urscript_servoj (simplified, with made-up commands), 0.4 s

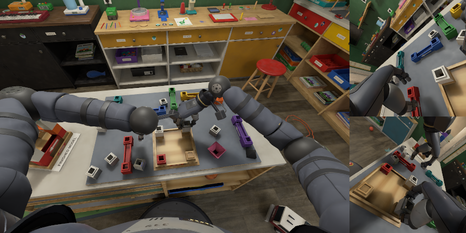R joints 50 26 -56 94 81 -78 -46, 473 -20 88, 0 0 -100, -18 98 0, 30, tips 16 23 124, 24 69 125, 7 69 126, -10 42 56, -22 42 51. L joints 76 37 -96 130 45 -115 115, 409 172 116, -10 19 -98, -87 -49 0, 48, tips 15 -15 124, 24 -78 126, 6 -78 125, -10 -40 66, -21 -39 60. Torso joints 627. Base. Head 4 53. Camera 124 5 610, 60 4 -80, 7 -100 0
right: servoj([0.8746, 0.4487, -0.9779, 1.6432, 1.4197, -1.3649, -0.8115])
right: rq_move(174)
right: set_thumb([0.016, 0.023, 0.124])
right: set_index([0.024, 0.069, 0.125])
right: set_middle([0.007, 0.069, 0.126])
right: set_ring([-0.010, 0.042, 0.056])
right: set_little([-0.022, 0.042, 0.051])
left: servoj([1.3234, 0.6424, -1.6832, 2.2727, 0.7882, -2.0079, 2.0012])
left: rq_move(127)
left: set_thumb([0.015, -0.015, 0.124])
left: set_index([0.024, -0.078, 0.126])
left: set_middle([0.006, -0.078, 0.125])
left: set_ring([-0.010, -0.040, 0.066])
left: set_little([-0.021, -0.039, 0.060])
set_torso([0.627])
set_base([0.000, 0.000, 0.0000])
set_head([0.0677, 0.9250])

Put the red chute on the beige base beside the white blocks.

right: servoj([0.8726, 0.4490, -0.9780, 1.6419, 1.4191, -1.3631, -0.8139])
right: rq_move(213)
right: set_thumb([0.018, 0.048, 0.117])
right: set_index([0.023, 0.057, 0.122])
right: set_middle([0.006, 0.056, 0.121])
left: servoj([1.5101, 0.5490, -1.8789, 2.0735, 1.2409, -1.9906, 2.5020])
left: rq_move(126)
left: set_index([0.024, -0.079, 0.126])
left: set_ring([-0.010, -0.041, 0.066])
left: set_little([-0.021, -0.039, 0.059])
set_torso([0.628])
set_base([0.000, 0.000, 0.0001])
set_head([0.0648, 0.9247])
